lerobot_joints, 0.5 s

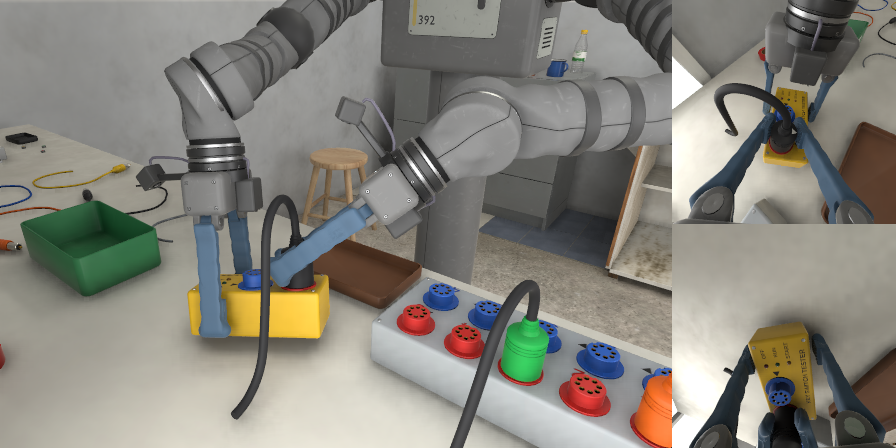R joints 69 -6 -54 30 78 -89 -61, 725 19 32, 17 19 -97, -87 -43 -24, 86. L joints 61 39 -73 86 87 -40 161, 691 79 96, 50 -62 -61, -86 -44 -26, 27. Camera 1043 392 364, -74 -52 -43, -58 82 0
{"right_j1.pos": 68.6, "right_j2.pos": -6.3, "right_j3.pos": -54.2, "right_j4.pos": 30.4, "right_j5.pos": 77.7, "right_j6.pos": -88.7, "right_j7.pos": -61.1, "right_grip.pos": 69, "left_j1.pos": 61.0, "left_j2.pos": 38.7, "left_j3.pos": -72.8, "left_j4.pos": 86.5, "left_j5.pos": 86.6, "left_j6.pos": -40.2, "left_j7.pos": 161.0, "left_grip.pos": 22}

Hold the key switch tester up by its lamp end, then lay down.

{"right_j1.pos": 68.6, "right_j2.pos": -6.4, "right_j3.pos": -54.3, "right_j4.pos": 30.1, "right_j5.pos": 77.5, "right_j6.pos": -88.4, "right_j7.pos": -61.3, "right_grip.pos": 37, "left_j1.pos": 61.2, "left_j2.pos": 38.7, "left_j3.pos": -72.9, "left_j4.pos": 86.6, "left_j5.pos": 86.5, "left_j6.pos": -40.4, "left_j7.pos": 161.2, "left_grip.pos": 14}
